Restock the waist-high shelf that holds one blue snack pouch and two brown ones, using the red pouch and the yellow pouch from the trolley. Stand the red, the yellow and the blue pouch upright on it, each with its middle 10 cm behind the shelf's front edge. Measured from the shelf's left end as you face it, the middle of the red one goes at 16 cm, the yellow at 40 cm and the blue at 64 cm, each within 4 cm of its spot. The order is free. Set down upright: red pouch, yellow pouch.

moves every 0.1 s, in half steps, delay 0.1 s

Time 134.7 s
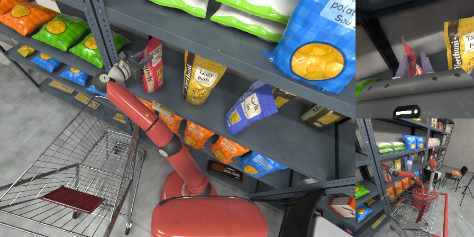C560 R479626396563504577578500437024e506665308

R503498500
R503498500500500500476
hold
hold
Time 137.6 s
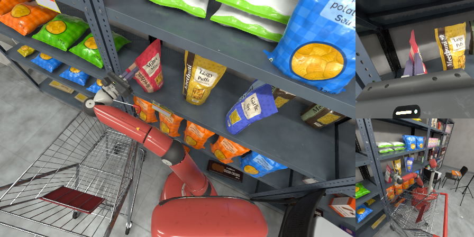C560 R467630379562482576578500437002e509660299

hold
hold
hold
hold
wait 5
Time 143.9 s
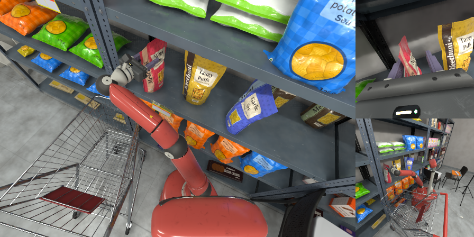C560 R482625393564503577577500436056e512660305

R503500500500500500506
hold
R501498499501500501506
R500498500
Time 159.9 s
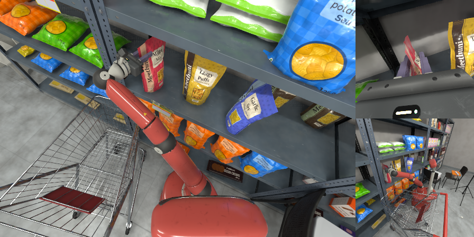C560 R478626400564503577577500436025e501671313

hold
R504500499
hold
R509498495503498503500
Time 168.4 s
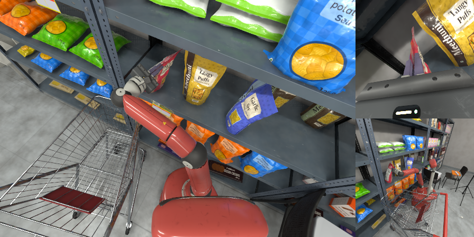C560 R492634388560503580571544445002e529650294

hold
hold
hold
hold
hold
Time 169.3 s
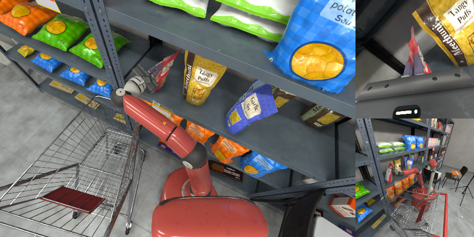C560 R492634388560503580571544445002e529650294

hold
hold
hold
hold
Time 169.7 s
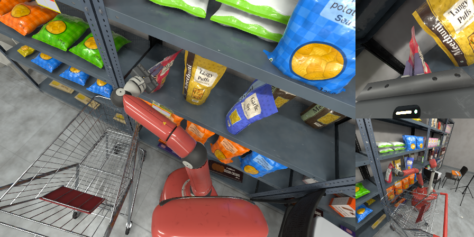C560 R492634388560503580571544445002e529650294

hold
R500496500497500497500
R496492504493500493500
R491486508488502487500
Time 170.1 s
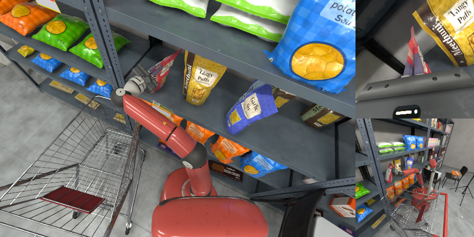C560 R492633388560503580572543445002e529650294

R490484509485502481500
R487482509484502479500
R487480509484502479500
R487480509484502479500
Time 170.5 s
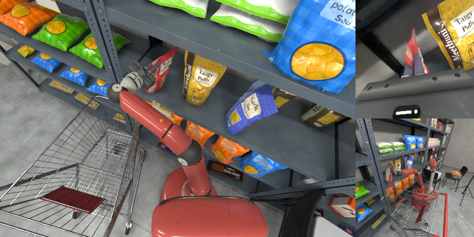C560 R489630390561504579575528440002e524653298

R488480508485502478513
R490484507487500480500
R491490505488500484523
R494494505492500488500
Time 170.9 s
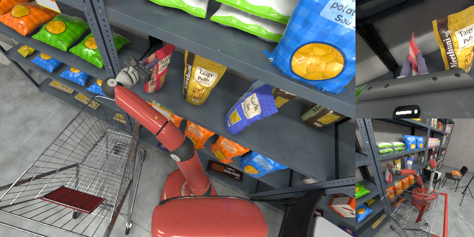C560 R486627392563504578577509437015e518656302

R496498504495500491512
R499498501496500496500
R500498500499500499512
R499498501
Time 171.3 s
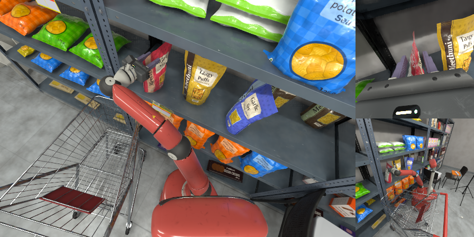C560 R485626393563504577577500437041e515658303

R499498501500500500511
R500498500
R500498500500500500506
hold
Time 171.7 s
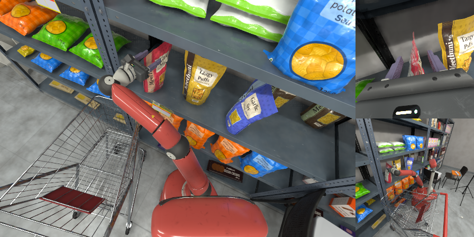C560 R484626394563504577577500437064e514659304

hold
hold
hold
hold
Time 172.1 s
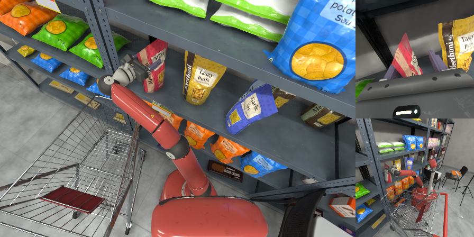C560 R484626394563504577577500437070e514659304

hold
hold
hold
hold
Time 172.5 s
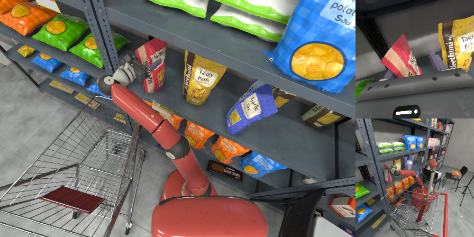C560 R484626394563504577577500437070e514659304

hold
hold
hold
hold
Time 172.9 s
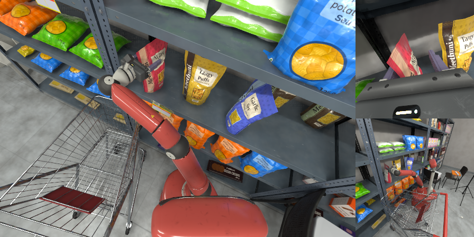C560 R484626394563504577577500437070e514659304

hold
hold
hold
hold
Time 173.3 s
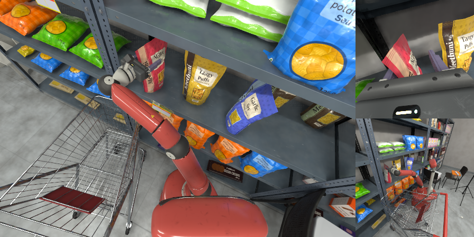C560 R484626394563504577577500437070e514659304

hold
hold
hold
hold
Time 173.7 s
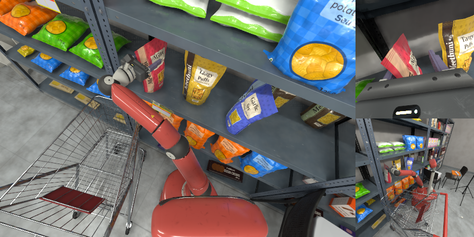C560 R484626394563504577577500437070e514659304

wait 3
R501498499501500501505
hold
R501500499500500500505
hold
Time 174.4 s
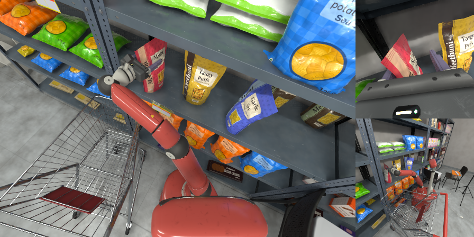C560 R483626394563504577577500437075e513659304

R503498500500500500505
hold
R503498500500500500505
hold
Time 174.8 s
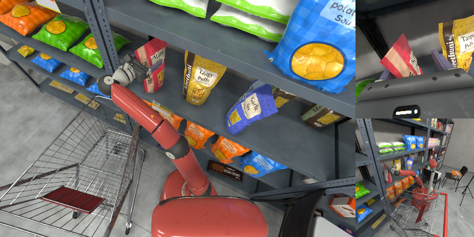C560 R483626394563504577577500437085e513660305

R501498499500500500505
hold
R501500499500500500505
hold
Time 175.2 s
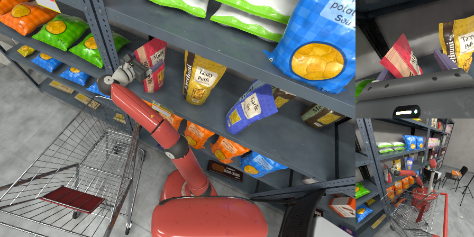C560 R483626394563504577577500437095e513660305

R503498500500500500505
hold
hold
hold
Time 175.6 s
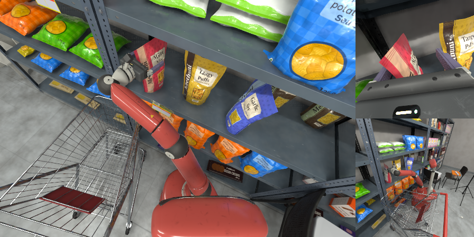C560 R483626394563504577577500437105e513660305

hold
R497498494
R492498488501500501503
R483500478
R475500469
R464498457
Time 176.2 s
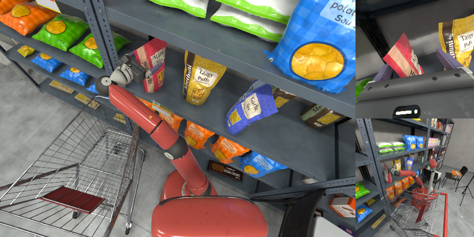C560 R481626392563504577577500437108e511660304

R457498447
R452498438
R451498434
R452498435
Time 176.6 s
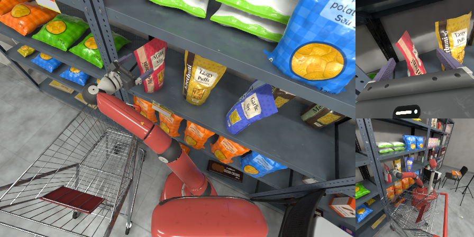C560 R471626381563504578578500437108e504663301

R456500440
R468500456
R482498471
R495498486
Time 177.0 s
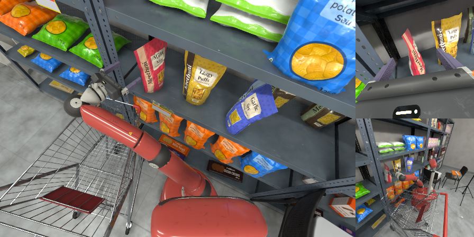C560 R461627369563504578578500437108e495669298

hold
hold
hold
hold
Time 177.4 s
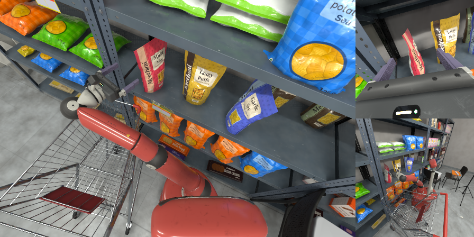C560 R460626368563504577577500437108e492671297

hold
hold
hold
hold
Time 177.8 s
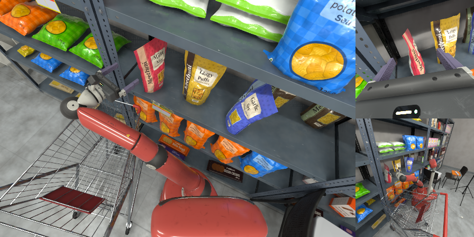C560 R460626368563504577577500437108e492671297

hold
hold
hold
hold
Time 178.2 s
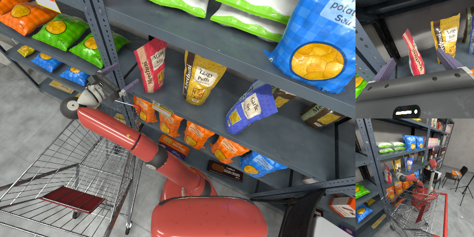C560 R460626368563504577577500437108e492671297

done
